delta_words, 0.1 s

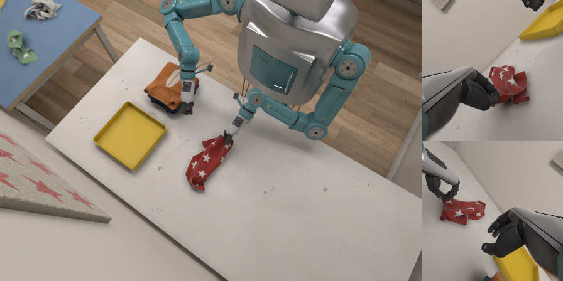R -136 1053 539, -3 98 -17, -17 -17 -97, 26, tips 15 26 124, 21 68 126, 4 68 125. L 26 1133 422, -19 95 -25, 57 31 76, 0, tips 15 -46 121, 20 -54 125, 4 -55 124. Base. Camera 1196, -4 94 35, 100 5 0

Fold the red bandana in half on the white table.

R open 1t500500500i500500499m500499500 L right 15 up 12 near 10 tipaway 1 cw 4 tipright 1 open 1t502490496i499510496m500504498 B500500500
